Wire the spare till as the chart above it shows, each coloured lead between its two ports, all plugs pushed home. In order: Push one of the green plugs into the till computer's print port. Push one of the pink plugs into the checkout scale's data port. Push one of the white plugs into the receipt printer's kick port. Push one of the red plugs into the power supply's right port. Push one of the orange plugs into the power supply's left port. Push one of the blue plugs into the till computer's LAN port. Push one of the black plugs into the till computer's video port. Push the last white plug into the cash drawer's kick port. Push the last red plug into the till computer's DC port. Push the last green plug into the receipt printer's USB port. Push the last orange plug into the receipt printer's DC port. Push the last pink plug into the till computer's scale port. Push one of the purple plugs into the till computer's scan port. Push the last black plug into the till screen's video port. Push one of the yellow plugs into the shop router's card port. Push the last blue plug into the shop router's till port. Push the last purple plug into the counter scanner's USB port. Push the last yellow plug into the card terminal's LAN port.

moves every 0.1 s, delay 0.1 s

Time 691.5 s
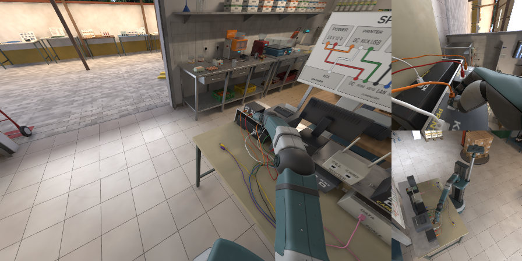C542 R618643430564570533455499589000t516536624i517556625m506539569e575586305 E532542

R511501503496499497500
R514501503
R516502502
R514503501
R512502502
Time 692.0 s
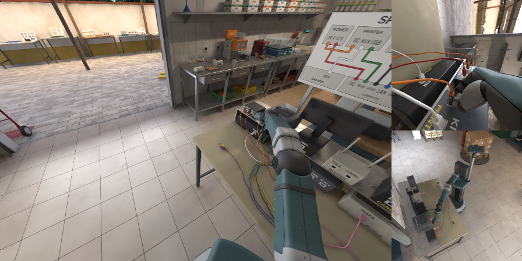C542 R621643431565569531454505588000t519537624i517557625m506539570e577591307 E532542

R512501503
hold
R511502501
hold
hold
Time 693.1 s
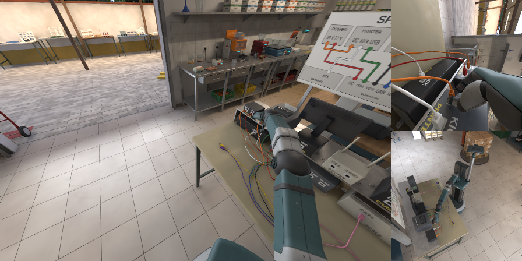C542 R620643431565569531452506588000t520538623i516558626m506539570e576591307 E532542

hold
R500500500
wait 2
Rt500512496i502488496m500499501
R500500500t501500500i500501500m500500501
Rt500498500i500502500m500500499
R501500500t500496500i499504500m500501499
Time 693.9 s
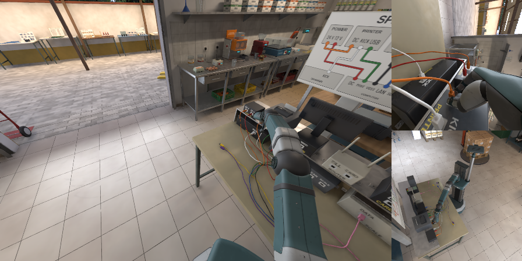C542 R619643431565569531452506588000t519536624i516558626m506539570e576591307 E532542

Rt499492500i499509500m500501501
Rt497491500m500502503
Rt497494500i500505500m500502503
Rm500503502
Rm500503502
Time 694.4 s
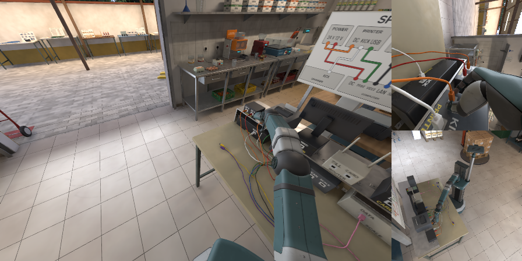C542 R620643431565569531452506588012t517527624i515568626m506541572e576591307 E532542

Rt499500500m500501501
R499498498m500501501
R496495496m500501501
R493491494m500501501
R490490493500499501500
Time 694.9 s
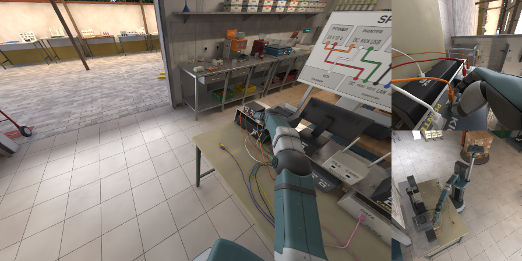C542 R619642430565569531452506588014t516526624i516568626m506543574e575589306 E532542

R488487491
R486483489
R487483488500499501500
R488485490
R492490493
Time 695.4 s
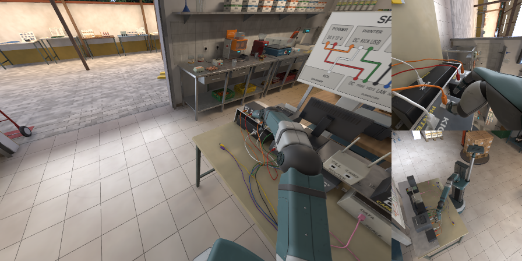C542 R613635425564570532451505587014t516526624i516568626m506544574e572577301 E532542

R496495497
hold
hold
hold
hold
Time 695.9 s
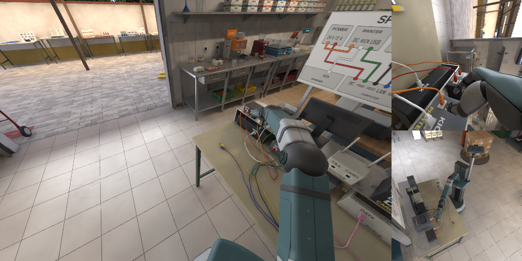C542 R610632423564570532451505587014t516526624i516568626m506544574e571573299 E532542

R488499493500499500500t499497500i499502499
R476497485500497500500
R467495477500497501500t500498500
R465497471500499504500i500501500
R474502465500503508500
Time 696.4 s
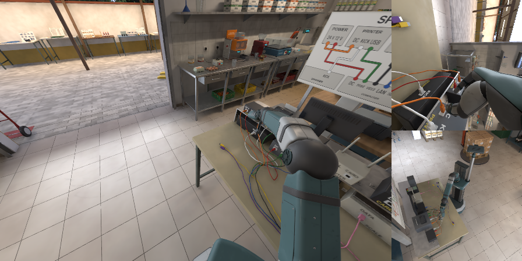C542 R600631417562571535448504585018t515524624i515569625m506544574e568565294 E532542

R486506461500508512500
R496509462500512514500
R503510466500513514500
R508511469500514514500
R510511469500514514500
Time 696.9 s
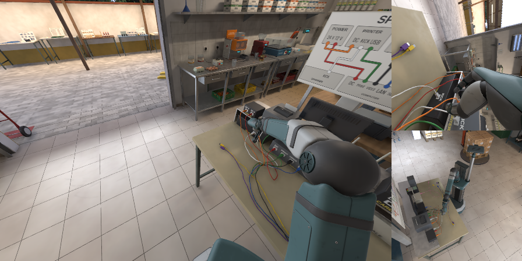C542 R595636397550583526463493593018t515524624i515570625m506544574e564552282 E532542

R510510470501514513500
R511510470501514512500
R511511470501514512500
R511511470500514512500
R511510470501514512500
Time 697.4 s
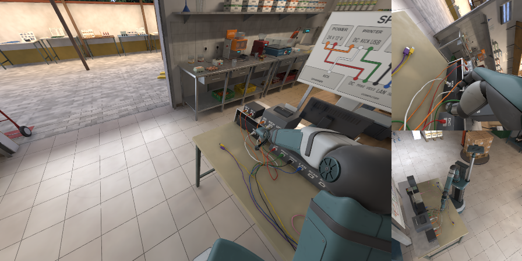C542 R599642381534592517491485598018t515524624i515570625m506544574e565547274 E532542

R511511469501515512500
R511511469501515512500
R511511469501515511500
R512511469502515511500
R512511469502515511500
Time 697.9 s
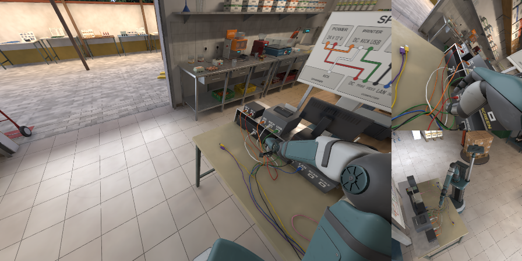C542 R603648364518598513521483596018t515524624i515570625m506544574e567544267 E532542

R511511469502515510500
R511512469502515510500
R511511469502515510500
R512512468502516510500
R512512468502516510500
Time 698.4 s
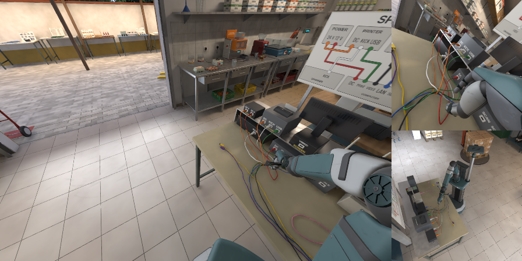C542 R608654348502599515550486585018t515524624i515570625m506544574e568541261 E532542

R511512468502516509500
R511511468503516509500
R511511468503516509500
R511511468502516508500
R510512469502515508500
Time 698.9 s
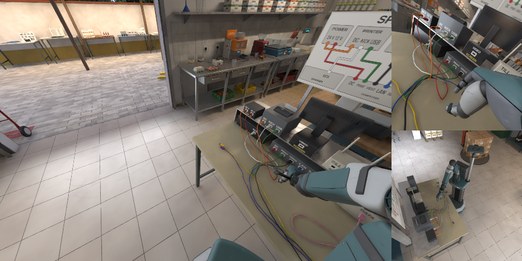C542 R612660332491597522575493566018t515524624i515570625m506544574e570540257 E532542

R509511473502514507500
R508508477502511505500
R505504486501507503500
hold
R501501499
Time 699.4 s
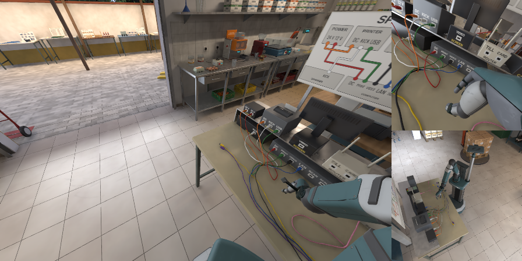C542 R615664321486595528587499549018t515524624i515570625m506544574e572539254 E532542

hold
B500500500
B498500504
B494500512
B490500523
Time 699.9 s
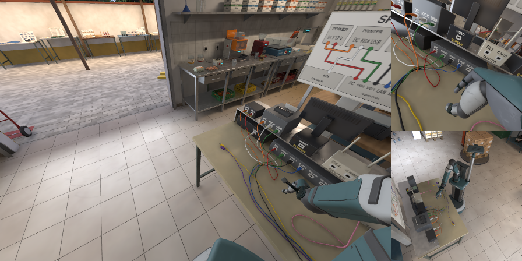C542 R615664321486595527587499550018t515524624i515570625m506544574e572539254 E532542

B485499533
B480499543
R499499500 B476499551
B473498561
B469497569
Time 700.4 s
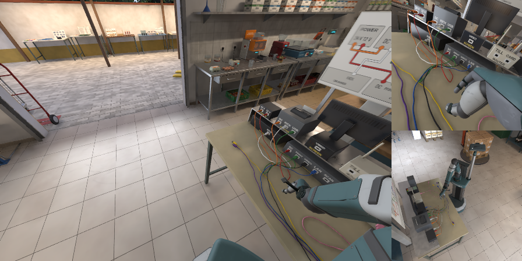C542 R615664321486595527587499550018t515524624i515570625m506544574e573539255 E532542

B466497575
B463496579
R500500500 B460496583
R499500500500499500500 B458495585
B457495586
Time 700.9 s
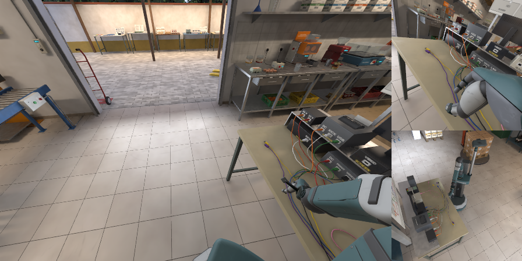C542 R615664321486595527587499550018t515524624i515570625m506544574e574539255 E532542

R500500500 B456495587
B455495586
B455495585
B456495583
B457495580
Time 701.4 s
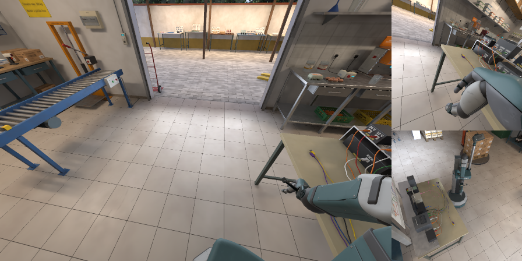C542 R615664321486595527586499550018t515524624i515570625m506544574e574539255 E532542

B459495576
B461496571
B463496566
R501500500 B466496562
B469497556
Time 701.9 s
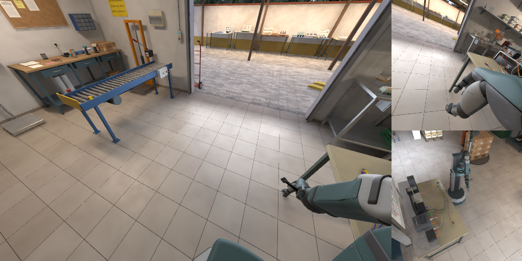C542 R615664321486595527586499550018t515524624i515570625m506544574e574539255 E532542

R500500500500500500500 B473497548
R501500500 B476497542
B480498535
B485498525
B490498518
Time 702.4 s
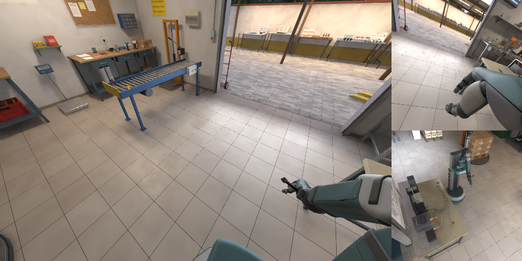C542 R616664321486595527587498550018t515524624i515570625m506544574e573539255 E532542

R501501501 B494498511
R501501500 B496498504
B493498496
B485499487
R499499499 B475499474
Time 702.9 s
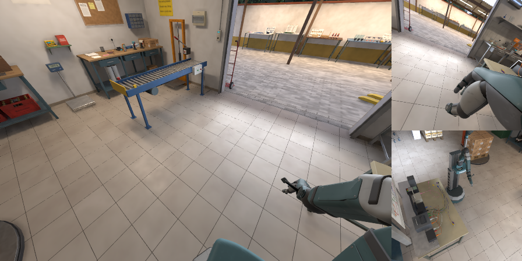C542 R616664321486595527587499550018t515524624i515570625m506544574e572539254 E532542

R499498498501501500500 B465500461
R500499498 B456501449
B448502440
R500500499 B442503435
B436505431
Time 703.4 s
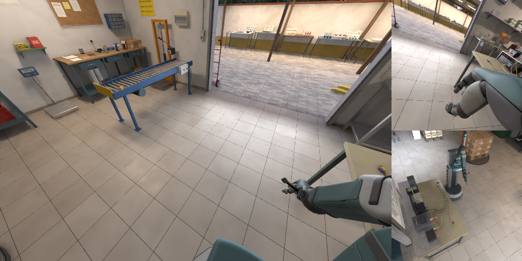C542 R616664321486595528587498549018t515524624i515570625m506544574e572539257 E532542

B432505429
R500499499 B430506430
B430506430
B430506432
B433506437
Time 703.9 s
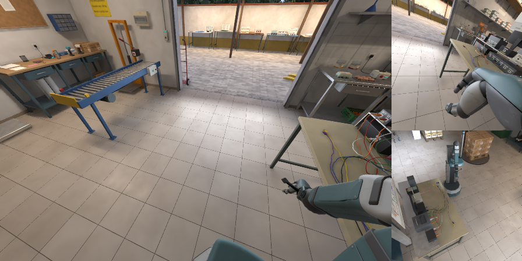C542 R616664321486595528587498549018t515524624i515570625m506544574e573539258 E532542

B437506442
B442505448
B449505457
R500500501 B457504464
B465503474
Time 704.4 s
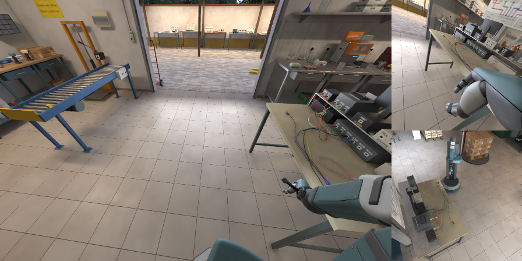C542 R616664321486595528587498549018t515524624i515570625m506544574e573539257 E532542

R500501501 B475503483
R499501501 B485502491
B495502496
B506502492
B517502478
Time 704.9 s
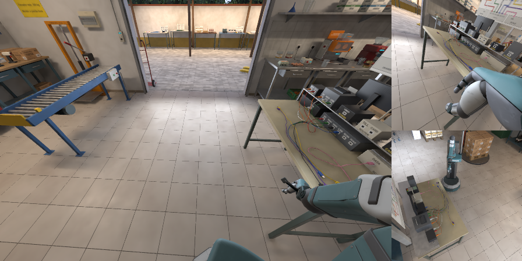C542 R616664321486595528587498549018t515524624i515570625m506544574e572539254 E532542

R502501501 B528501460
B537500444
R502500500 B546499433
R501500500 B553497425
B558496418
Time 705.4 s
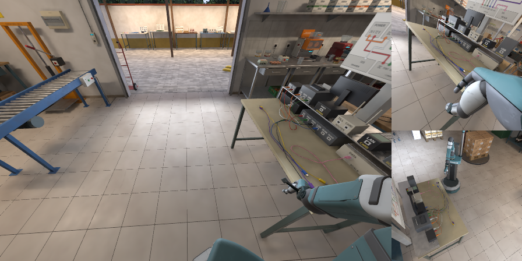C542 R616664321486595528587498549018t515524624i515570625m506544574e570539252 E532542

B562495414
R501500500 B565494412
B566494412
B564494417
B561494421
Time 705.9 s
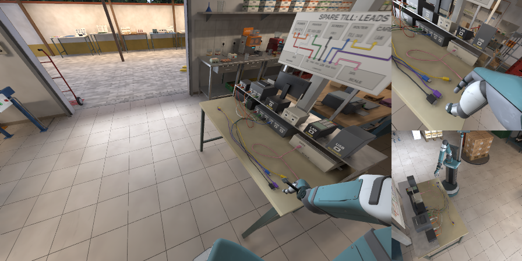C542 R616664321486595528587498549018t515524624i515570625m506544574e569539251 E532542

B557494428
B551495438
B542496450
B533497461
R499499498 B523497474
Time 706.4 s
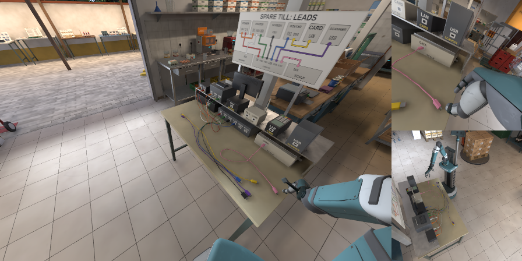C542 R616664321486595527587498549018t515524624i515570625m506544574e570539252 E532542

R499499499 B513498488
R498499500
hold
hold
hold
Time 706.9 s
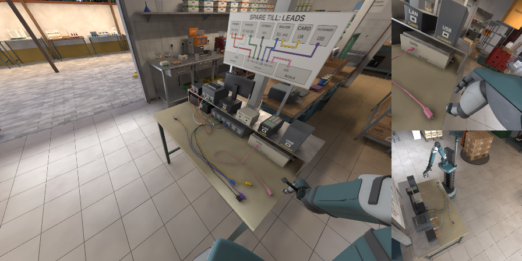C542 R616664321486595528587498549018t515524624i515570625m506544574e572539254 E532542

hold
hold
R497507503498503506500t500504500i500497500 B500500500
R495515507496507512500
R494519510495509514500t500504500i500496500
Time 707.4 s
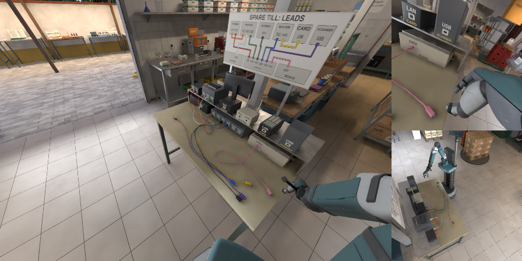C542 R615666322481595526588504547015t515526624i515568625m506544574e572540255 E532542

R493519509495509514500t500503500i500496500
R492518508495510513500t500503500
R493519508494510513500t500501500
R494519508494509511500t500507498i501493498m500500499
R495519507494507509500t500502500i500498500m500499500
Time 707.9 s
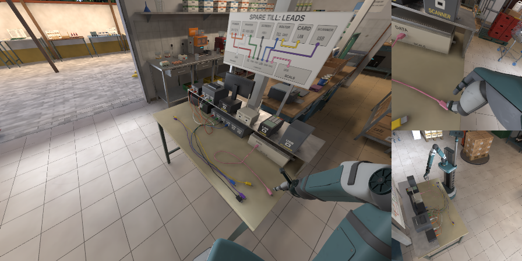C542 R610676326463590522591531529009t516530624i516564625m506544574e577545264 E532542

R496517504495504506500t500509497i501491497m500500499
R498514502496501504500t502518493i503482493m500500497
R500511501497500502500t500501500i500499500m500501500
R501508500498499501500t500506499i500495499m500500499
R501504500t499491503i498509503m500500502
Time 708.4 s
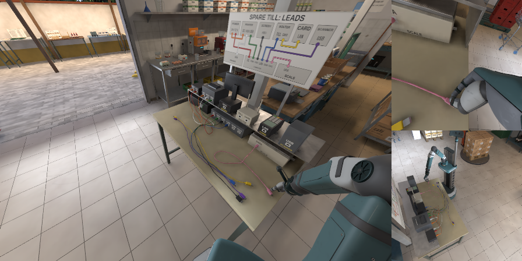C542 R609684328456588517589540522000t516540621i517554622m506544572e581550272 E532542

R500501500t499492503i498508503
hold
hold
Ri500501500
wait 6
R499500499
hold
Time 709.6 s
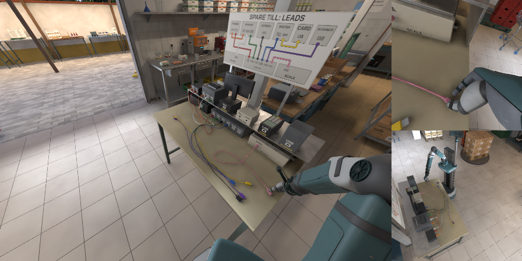C542 R609684328456588517589541522007t515531625i515562625m506544574e582551272 E532542

R500500500
hold
hold
R500502500
R500503500
